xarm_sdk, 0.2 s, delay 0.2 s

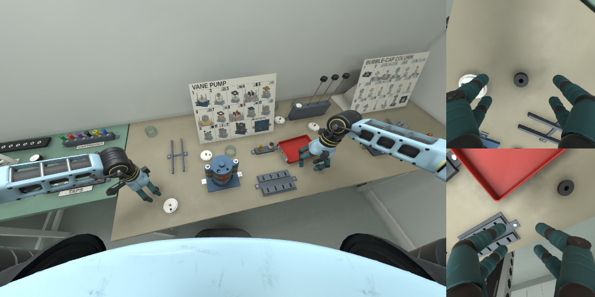R 410 -361 889, -12 4 -99, -30 -95 -1, 40, tips 19 -28 131, 19 28 131, -19 28 131, -19 -28 131. L 321 307 849, 0 0 -100, 75 66 0, 89, tips 18 53 131, 19 -52 131, -19 -52 131, -19 52 132. Base. Head 0 57. Camera 123 0 1448, 54 0 -84, 0 -100 0
right.set_servo_cartesian([409.9, -360.9, 889.1, -179.7, 7.1, -17.7])
right.set_gripper_position(304)
right.move_thumb(18.5, -27.8, 130.8)
right.move_index(18.6, 28.4, 131.0)
right.move_middle(-18.6, 27.8, 131.0)
right.move_ring(-18.6, -27.9, 131.0)
left.set_servo_cartesian([321.3, 306.8, 849.3, 180.0, 0.3, 131.4])
left.set_gripper_position(676)
left.move_thumb(18.4, 52.6, 130.8)
left.move_index(18.6, -52.5, 131.4)
left.move_middle(-18.6, -52.1, 131.5)
left.move_ring(-18.6, 52.1, 131.5)
base.move(0.0, 0.0, 0.0)
head.move(-0.1, 57.0)

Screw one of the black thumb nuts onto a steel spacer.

right.set_servo_cartesian([420.7, -454.2, 833.2, -179.8, 8.0, -17.7])
right.set_gripper_position(301)
right.move_thumb(18.5, -28.0, 130.9)
right.move_index(18.6, 28.3, 130.3)
right.move_middle(-18.6, 28.1, 130.3)
right.move_ring(-18.6, -27.5, 131.1)
left.set_servo_cartesian([321.3, 306.7, 849.3, 179.9, 0.2, 131.4])
left.move_index(18.6, -52.5, 131.3)
left.move_middle(-18.6, -51.9, 131.5)
left.move_ring(-18.6, 52.5, 131.5)
base.move(-0.1, -0.2, 0.0)
head.move(-0.2, 57.1)
